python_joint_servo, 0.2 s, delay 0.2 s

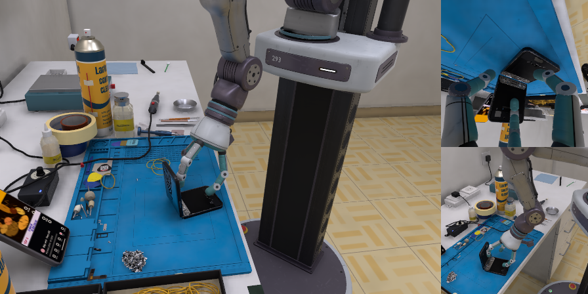R joints 8 68 135 -55 -73, 409 -49 41, 53 -8 -84, 38 91 16, 64, tips 0 -39 123, 34 19 123, -34 19 123. Torso joints 680. Camera 842 299 431, -73 -48 -49, -57 82 5
arm.servo_j([0.142, 1.179, 2.350, -0.954, -1.276])
arm.gripper.move(0.064)
arm.move_thumb(0.000, -0.039, 0.123)
arm.move_index(0.034, 0.019, 0.123)
arm.move_middle(-0.034, 0.019, 0.123)
torso.move(0.680)

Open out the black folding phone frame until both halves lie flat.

arm.servo_j([0.154, 1.153, 2.271, -0.768, -1.278])
arm.gripper.move(0.073)
arm.move_thumb(0.000, -0.043, 0.123)
arm.move_index(0.038, 0.022, 0.123)
arm.move_middle(-0.038, 0.022, 0.123)
